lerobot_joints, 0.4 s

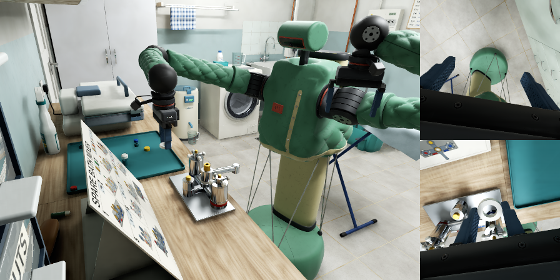R joints 109 30 -99 96 -74 89 -99, 790 -48 1020, 0 0 -100, -29 -96 0, 38. L joints 131 78 -90 136 -54 110 -85, 416 362 1157, -1 0 -100, 50 -86 0, 110. Torso joints 528. Base. Camera 1226 622 1384, -63 -66 -41, -73 68 2
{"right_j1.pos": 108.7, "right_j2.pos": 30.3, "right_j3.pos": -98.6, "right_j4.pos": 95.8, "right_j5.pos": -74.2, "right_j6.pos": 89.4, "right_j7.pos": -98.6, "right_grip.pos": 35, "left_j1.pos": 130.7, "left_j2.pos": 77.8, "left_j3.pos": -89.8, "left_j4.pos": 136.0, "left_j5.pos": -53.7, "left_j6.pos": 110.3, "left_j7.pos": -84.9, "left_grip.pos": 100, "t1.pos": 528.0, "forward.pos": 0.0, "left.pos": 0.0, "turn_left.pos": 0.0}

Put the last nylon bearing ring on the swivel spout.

{"right_j1.pos": 109.0, "right_j2.pos": 24.2, "right_j3.pos": -97.6, "right_j4.pos": 98.4, "right_j5.pos": -73.0, "right_j6.pos": 87.8, "right_j7.pos": -90.3, "right_grip.pos": 0, "left_j1.pos": 130.7, "left_j2.pos": 77.7, "left_j3.pos": -89.7, "left_j4.pos": 136.0, "left_j5.pos": -53.7, "left_j6.pos": 110.3, "left_j7.pos": -84.9, "left_grip.pos": 100, "t1.pos": 527.5, "forward.pos": 0.0, "left.pos": 0.0, "turn_left.pos": 0.0}
